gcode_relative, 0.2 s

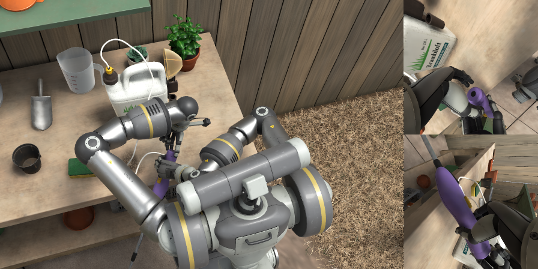R 444 143 94, 73 -19 -66, 21 98 -5, 18, tips 29 25 103, 17 57 107, 3 53 107, -10 52 102, -21 50 91. L 471 118 133, -61 29 -74, -78 -11 61, 53, tips 13 -7 104, 20 -72 105, 6 -72 105, -9 -34 56, -18 -33 50. Camera -242 321 1556, 46 -19 -87, -29 -96 6

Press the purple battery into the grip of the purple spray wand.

T1 G91 G1 X0.0 Y0.0 Z0.0 A0.0 B0.0 C0.0 S3.1
T2 G91 G1 X-3.0 Y1.7 Z-2.9 A0.4 B0.2 C-0.1 S49.4
T2 M100 (thumb) 0.2 1.1 0.1
T2 M100 (index) 1.0 -2.0 0.1
T2 M100 (middle) 0.0 -1.7 0.0
T2 M100 (ring) 0.0 0.0 -0.9
T2 M100 (little) -0.4 0.1 -1.0
